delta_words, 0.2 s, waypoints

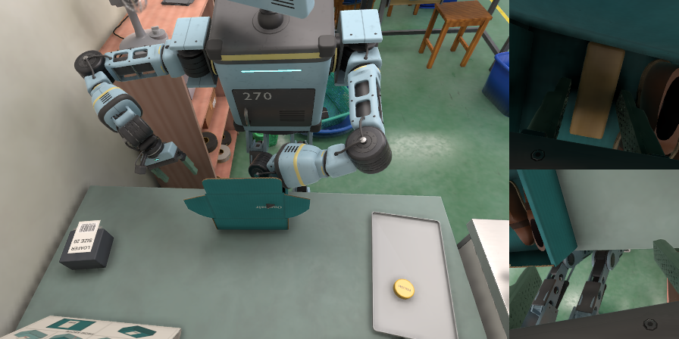R -325 773 592, 34 94 -8, -94 35 4, 110. L -44 915 508, -1 97 -23, -100 0 4, 45. Base. Camera 1280, -7 79 61, 100 9 0

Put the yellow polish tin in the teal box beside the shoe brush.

R right 0 tipaway 0 L left 1 up 36 away 4 tipaway 0 B500500500
